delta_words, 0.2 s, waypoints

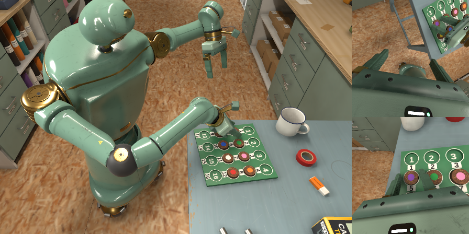R 223 682 580, 68 70 21, 29 0 -96, 48. L 167 557 786, 20 92 -33, -60 -15 -79, 110. Camera 709, 0 73 69, 100 0 0

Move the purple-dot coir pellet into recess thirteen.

R right 1 down 1 L right 0 tipaway 0
